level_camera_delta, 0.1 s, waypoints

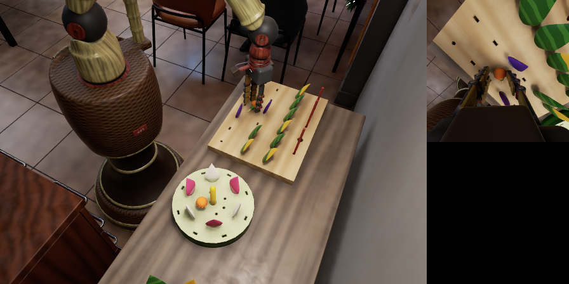R 133 767 752, 0 100 0, 42 0 -91, 43. Base. Camera 1640, -1 80 60, 100 1 0

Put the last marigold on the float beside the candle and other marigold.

R498500503500478499500 B501500500
